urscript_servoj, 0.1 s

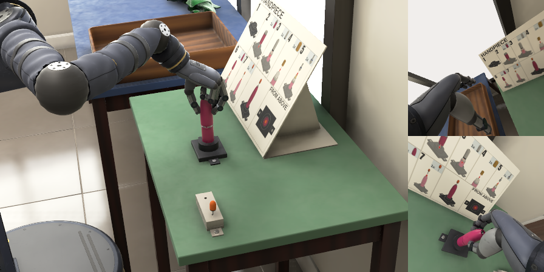R joints 111 87 -114 130 54 -70 69, 453 -378 118, 1 0 -100, 95 -32 1, 21, tips 15 27 124, 24 63 125, 7 64 125, -10 43 56, -22 42 51. L joints 115 15 -82 97 79 -96 80, 507 -23 334, 0 0 -100, -100 0 0, 96, tips 15 12 123, 21 -106 124, 4 -106 125, -13 -107 122, -28 -104 102. Torso joints 605. Base. Camera -37 -1609 822, 31 80 -51, 92 -39 -6
servoj([1.9358, 1.5147, -1.9937, 2.2617, 0.9490, -1.2270, 1.1969]) # right
rq_move(198) # right
set_thumb([0.015, 0.027, 0.124]) # right
set_index([0.024, 0.063, 0.125]) # right
set_middle([0.007, 0.064, 0.125]) # right
set_ring([-0.010, 0.043, 0.056]) # right
set_little([-0.022, 0.042, 0.051]) # right
servoj([2.0060, 0.2654, -1.4357, 1.6888, 1.3773, -1.6725, 1.3998]) # left
rq_move(0) # left
set_thumb([0.015, 0.012, 0.123]) # left
set_index([0.021, -0.106, 0.124]) # left
set_middle([0.004, -0.106, 0.125]) # left
set_ring([-0.013, -0.107, 0.122]) # left
set_little([-0.028, -0.104, 0.102]) # left
set_torso([0.605])
set_base([0.000, 0.000, 0.0000])

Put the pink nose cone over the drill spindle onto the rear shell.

servoj([1.9331, 1.3369, -2.0325, 2.2502, 0.9219, -1.5258, 1.7260]) # right
rq_move(238) # right
set_thumb([0.019, 0.044, 0.119]) # right
set_index([0.022, 0.054, 0.122]) # right
set_middle([0.006, 0.057, 0.123]) # right
set_little([-0.021, 0.041, 0.051]) # right
servoj([2.0023, 0.2659, -1.4381, 1.6889, 1.3745, -1.6694, 1.3997]) # left
set_torso([0.606])
set_base([0.000, 0.000, 0.0002])
